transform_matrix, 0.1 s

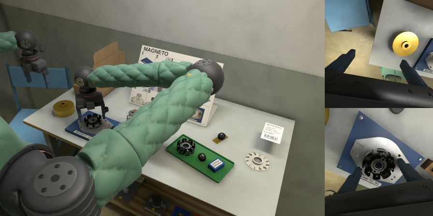R 594 135 57, 0 0 -100, 68 -73 0, 88. L 603 436 150, 0 0 -100, 0 -100 0, 110. Base. Camera -133 -546 818, 73 34 -59, 43 -90 2
right matrix: 0.730 0.683 0.001 0.594 0.683 -0.730 0.001 0.135 0.002 0.000 -1.000 0.057; gripper: 0.088
left matrix: 1.000 0.001 -0.003 0.603 0.001 -1.000 0.001 0.436 -0.003 -0.001 -1.000 0.150; gripper: 0.110
base: 0.000 0.000 0.000

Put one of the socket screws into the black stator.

right matrix: 0.812 0.583 0.000 0.598 0.583 -0.812 -0.001 0.125 0.000 0.001 -1.000 0.088
left matrix: 1.000 0.001 -0.001 0.603 0.001 -1.000 0.002 0.436 -0.001 -0.002 -1.000 0.150
